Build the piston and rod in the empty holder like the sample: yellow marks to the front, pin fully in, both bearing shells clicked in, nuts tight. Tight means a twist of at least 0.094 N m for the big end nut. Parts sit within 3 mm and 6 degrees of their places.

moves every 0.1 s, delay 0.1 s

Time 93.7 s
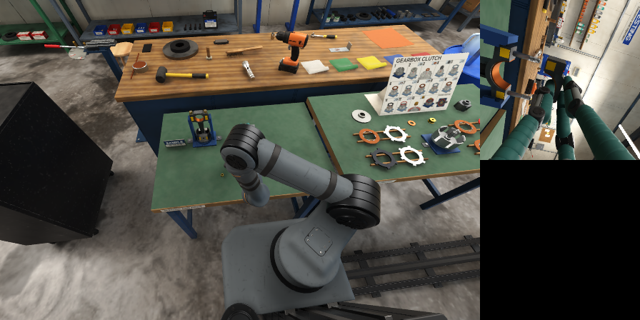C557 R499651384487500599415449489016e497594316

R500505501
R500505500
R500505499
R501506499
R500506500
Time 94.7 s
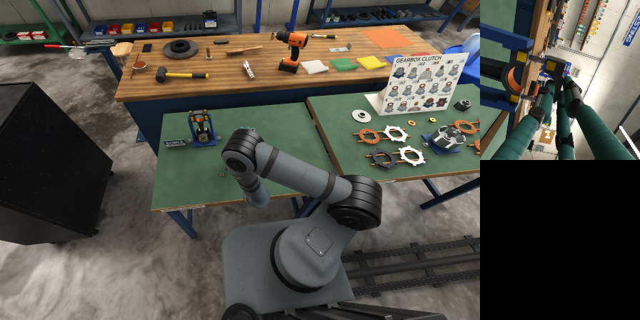C557 R499658385486500599415449488016e497601317

R500505499
R500505499
R500506500
R500506500
R500506500
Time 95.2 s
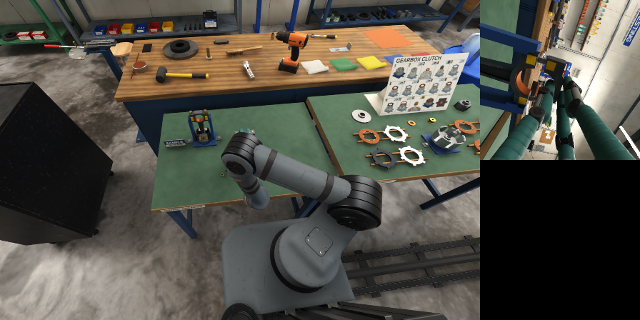C557 R499661385486500599415449488016e497604317

R500505500
R500505500
R500505500
R499503499
R500502499
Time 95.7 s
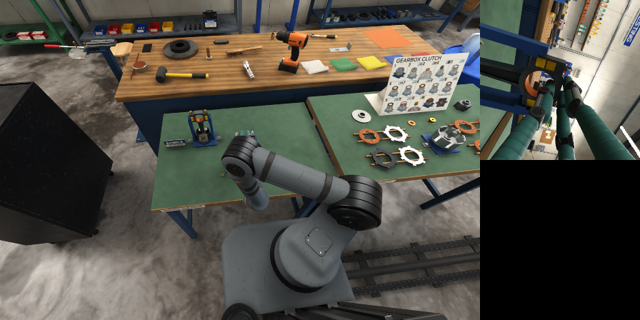C557 R499663385486500599415449488016e497606317

R500502500
hold
R500500500500500500500
hold
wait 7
R500500500500500500514
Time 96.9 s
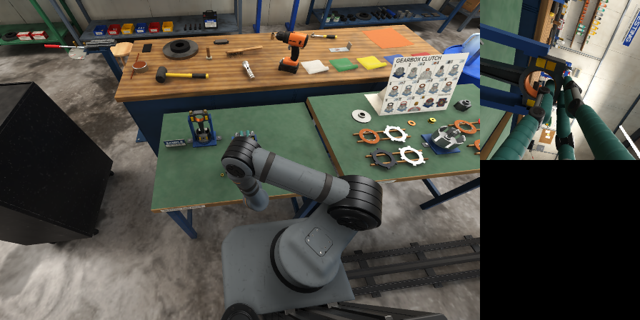C557 R499663385486500599415449488016e497606317

hold
hold
hold
hold
hold
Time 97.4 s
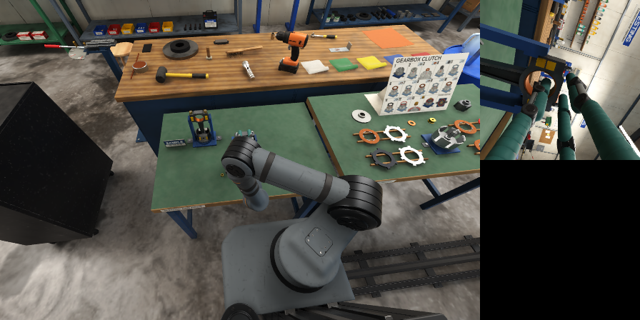C557 R499663385486500599415449488030e497606317

R501500496
R502501487499500500500
R502503480498501498500
R501504478496501496500
R499510480491501491500
R498516483484503485500
